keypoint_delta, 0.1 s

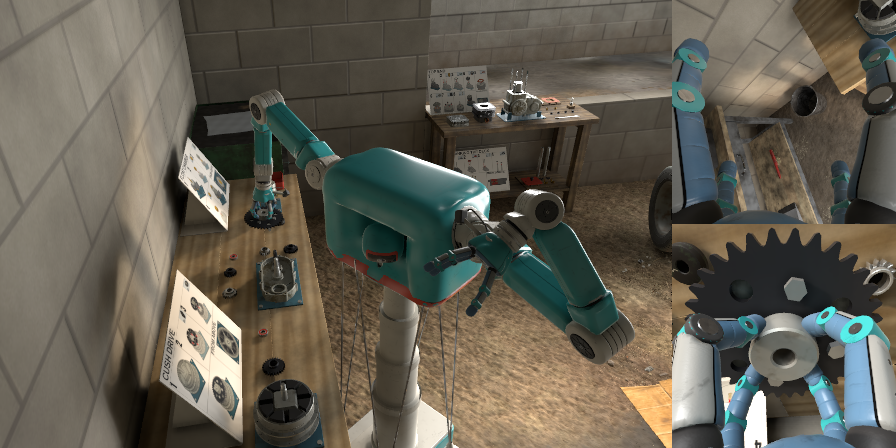R -320 1043 1786, -10 99 8, -78 -3 -63, 40, tips 0 -27 122, 26 0 122, 0 27 122, -27 0 122. L 192 622 767, -74 61 -29, -27 13 95, 126, tips 0 73 123, 73 0 123, 0 -73 123, -73 0 123. Base. Camera 1161, -2 52 85, 100 3 0

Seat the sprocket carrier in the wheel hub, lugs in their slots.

R487489444475498500497497520t500531480i459500469m500456467r544500467 L500500499501501501501501500r500500500 B500500500
